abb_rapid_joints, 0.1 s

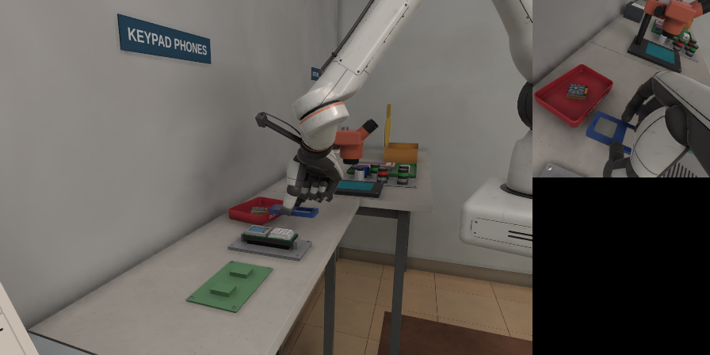R joints -43 27 118 -70 63 145, 533 220 809, 30 9 -95, 28 -96 -1, 23, tips 24 34 156, 24 96 157, 9 61 95, -14 58 85, -30 58 76. Torso joints 473. Base. Camera 54 887 1070, 63 -75 -21, -77 -64 -2
MoveAbsJ [-43.1,26.5,117.6,-70.1,63.0,145.4], vmax, fine, tool0;
g_MoveTo 23.2;
Set_thumb [24.2,34.2,155.7];
Set_index [23.8,96.1,157.0];
Set_middle [9.2,61.5,94.8];
Set_ring [-13.6,57.7,84.6];
Set_little [-30.2,57.9,75.9];
Set_torso [473.0];
Set_base [0.0,0.0,0.0];

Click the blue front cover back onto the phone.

MoveAbsJ [-46.1,28.0,114.1,-68.3,66.3,143.7], vmax, fine, tool0;
g_MoveTo 8.3;
Set_thumb [25.5,51.8,148.9];
Set_index [26.9,79.9,150.0];
Set_middle [9.2,61.9,91.2];
Set_ring [-14.1,58.5,81.7];
Set_little [-30.1,58.6,73.5];
Set_base [-0.1,0.0,0.0];
